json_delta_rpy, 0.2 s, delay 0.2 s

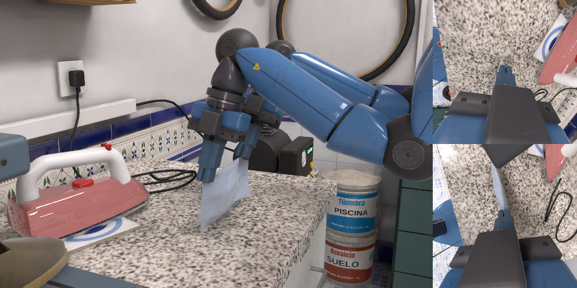R 536 43 977, 19 47 -86, 98 -3 19, 2. L 541 208 975, 19 19 -96, 98 -3 19, 2. Camera 205 874 1208, 42 -88 -23, -91 -42 -1

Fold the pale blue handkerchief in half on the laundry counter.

{"right": {"position": {"x": 6.9, "y": -42.9, "z": -0.8}, "rotation": {"roll": 0.2, "pitch": -1.0, "yaw": 0.5}, "grip": 0.00}, "left": {"position": {"x": 6.3, "y": -43.2, "z": -0.2}, "rotation": {"roll": 0.0, "pitch": -1.0, "yaw": 0.5}, "grip": 0.00}}
